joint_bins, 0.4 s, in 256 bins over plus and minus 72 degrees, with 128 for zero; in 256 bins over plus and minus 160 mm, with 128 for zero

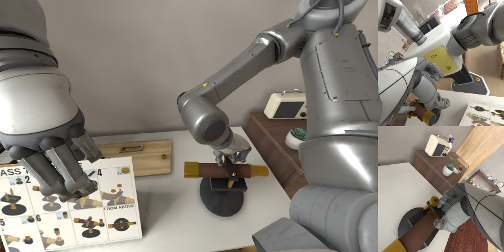R joints 116 61 -105 140 -74 98 4, 328 -242 228, 0 0 -100, -2 -100 0, 31, tips 15 27 134, 25 74 135, 7 74 135, -11 43 71. L joints 96 58 -40 127 160 -89 -53, 305 96 403, 0 0 -100, 94 35 0, 59, tips 12 -14 134, 26 -89 135, 7 -89 135, -11 -44 72. Torso joints 636. Base. Head -21 39. Camera 134 -30 586, 72 -28 -63, -36 -93 0

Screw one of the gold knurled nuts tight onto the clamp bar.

129 134 125 132 126 128 126 103 127 125 128 128 132 128 128 131 128 128 128 128 128 128 128 128 128 128 128 146 128 128 128 128 128 128 128 128 128 128 128 128 128 128 128 128 128 128
